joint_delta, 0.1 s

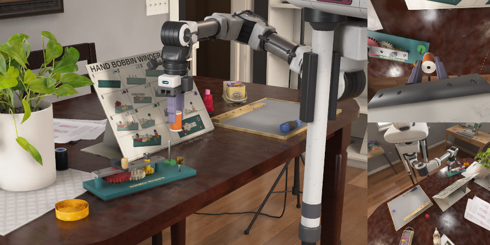R joints -18 108 -82 109 -71 92 87, 358 440 145, 2 0 -100, 66 -75 1, 30. Torso joints 661. Base. Camera -1139 999 583, 90 -35 -27, -37 -93 -1

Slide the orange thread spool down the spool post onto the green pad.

R457500483468490493503470 B500500500
